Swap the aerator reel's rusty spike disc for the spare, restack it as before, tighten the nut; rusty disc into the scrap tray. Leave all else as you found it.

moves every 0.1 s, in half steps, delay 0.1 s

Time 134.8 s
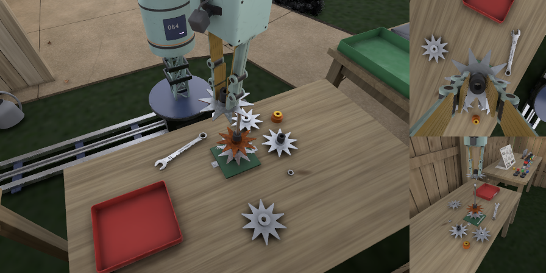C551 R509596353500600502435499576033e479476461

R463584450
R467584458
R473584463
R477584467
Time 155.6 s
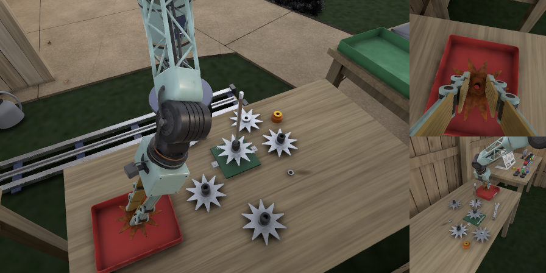C551 R448659311452585477457500590033e471531433

R477532490
R477544490
R484546492
R495534497
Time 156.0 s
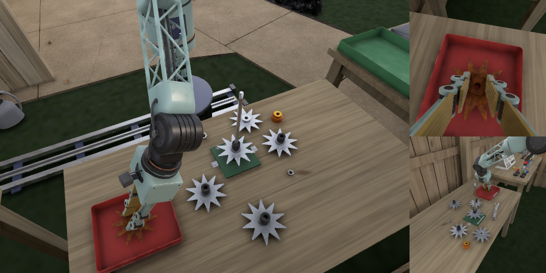C551 R444667309452585478458499591033e468539431

R500522500
R500516500
R500506500
hold
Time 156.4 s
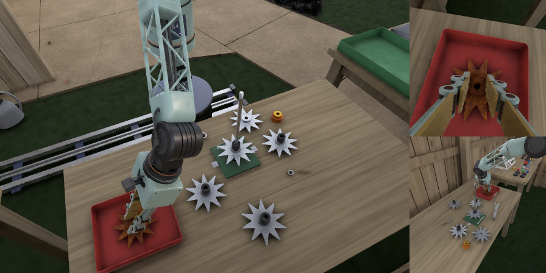C551 R444671309452585477457500590033e468541430

hold
R501500502500500500525
hold
R500500500
hold
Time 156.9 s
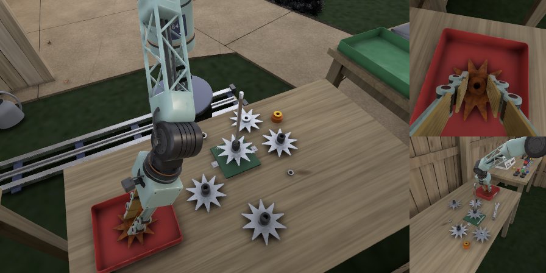C551 R444671309452585477457500590046e468541430

hold
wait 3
R500486500
R503468500
R518450501
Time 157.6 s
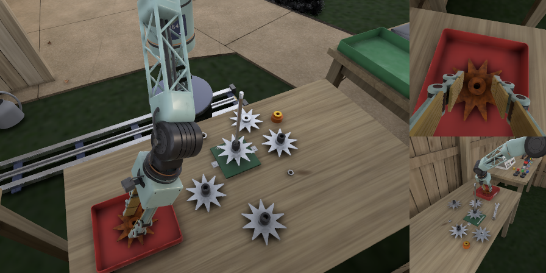C551 R444670309452585477457500590058e468541430

R538444500502496499500
R565448502503492500500
R586452503501486502500
R599466503501482502500
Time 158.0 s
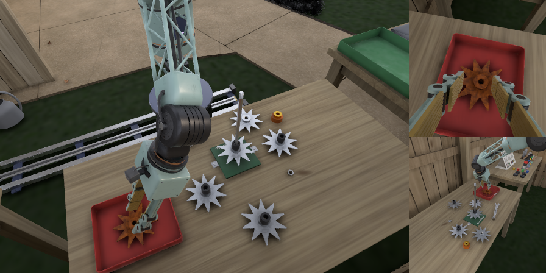C551 R454658310454585475453500588058e475530434

R604472503500480500500
R605482501500478500500
R606488503500476500500
R606490503500478497500
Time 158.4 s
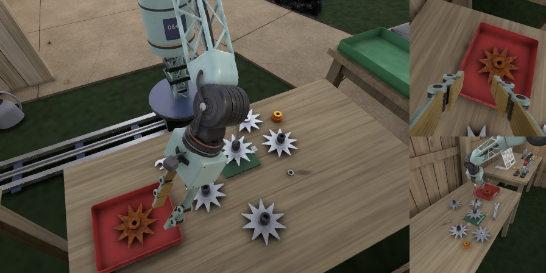C551 R474653310456585469441499581058e484526437

R606492503500478497500
R606498503502476499500
R606504503500476500500
R606506503499476498500
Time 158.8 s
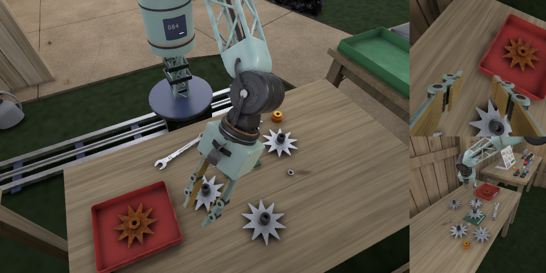C551 R497651311462585462428499570058e494524441

R606508503500478497500
R606510503500478497500
R605516501499478498500
R595520502499482498500
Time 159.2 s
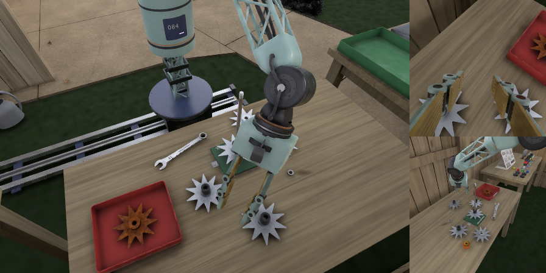C551 R520653312469585457418499557058e505526444

R584526500499488498500
R561528500
R540524499499496498500
R517520499
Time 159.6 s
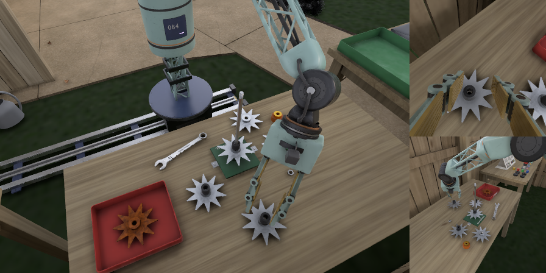C551 R538658312473585455413498550058e514535446

R504512499
hold
R500502500
hold
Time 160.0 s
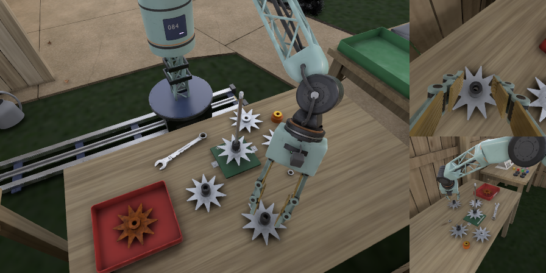C551 R541661312473585454413499549058e515537446

hold
R500512500
R500526500
R500544500
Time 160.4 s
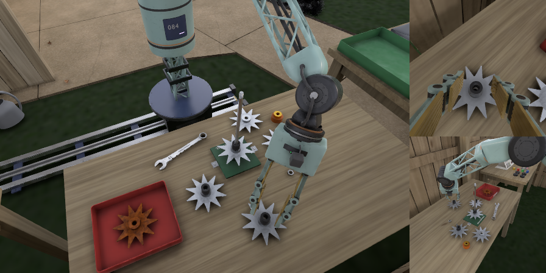C551 R541662312474585454413499548058e515538446

R500548500499500498500
R502538499
R500522500
R500508500
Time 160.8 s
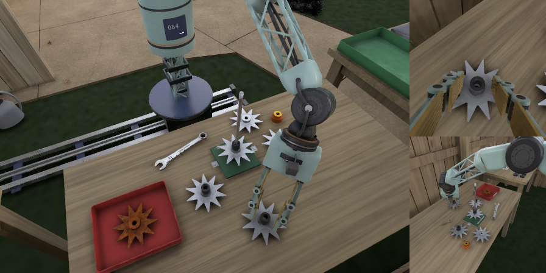C551 R541671312474585454413500549058e516545445

R500502500
hold
R500500500500500500466
hold
hold
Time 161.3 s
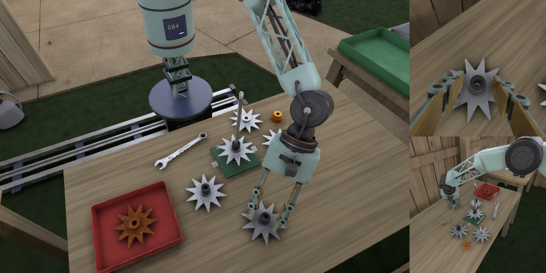C551 R541672312474585454413500549058e516545445

hold
hold
hold
hold
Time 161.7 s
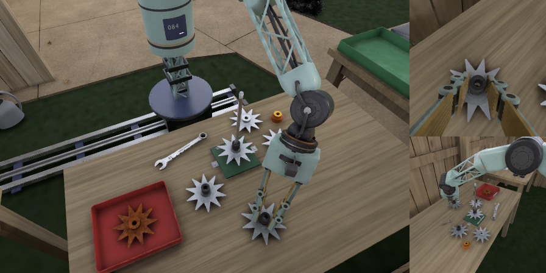C551 R541672312474585454413500549034e516545445

hold
R500486500
R500470500
R500440500
R500422503
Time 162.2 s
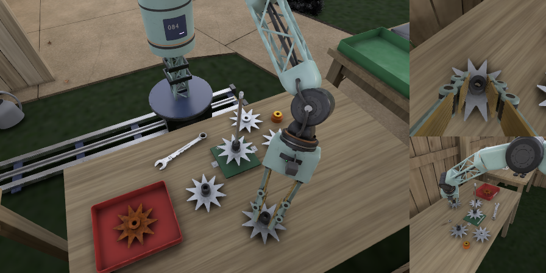C551 R541668312474585453413500548033e515540446

R498402507
R495394514
R493394523503504500500
R492396535
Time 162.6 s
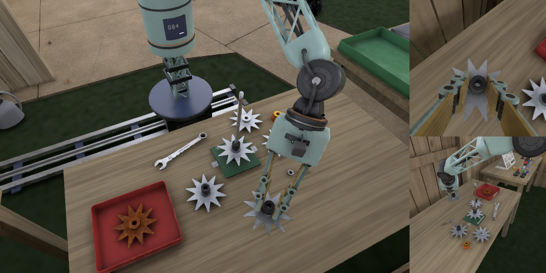C551 R540650314475584453412501548033e514527448

R489398544503506500500
R485402552503508500500
R483406556504508502500
R483408559504508502500
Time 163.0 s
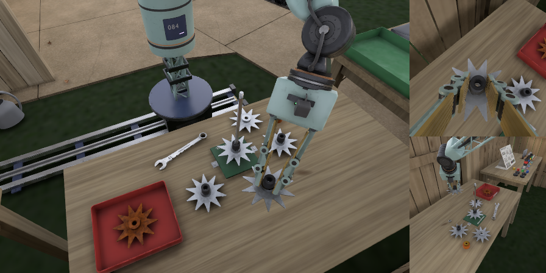C551 R538629323474585453414501551033e511504456

R484412564
R482416568504508502500
R480422569
R479428570504508502500
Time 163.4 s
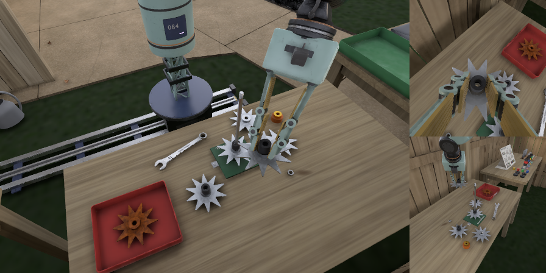C551 R534610336472584454416501554033e508483467

R479432570503508500500
R480438569503508500500
R480444569504506502500
R482450570504506502500
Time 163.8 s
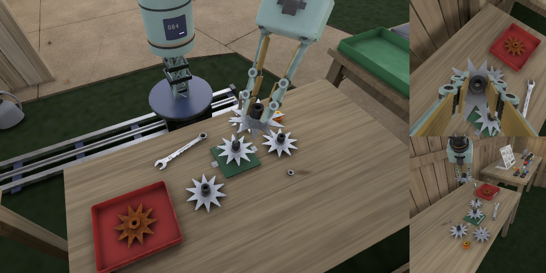C551 R529594353471584455418502558033e503463482

R480460569504506502500
R481472566
R483490556504504502500
R489504544
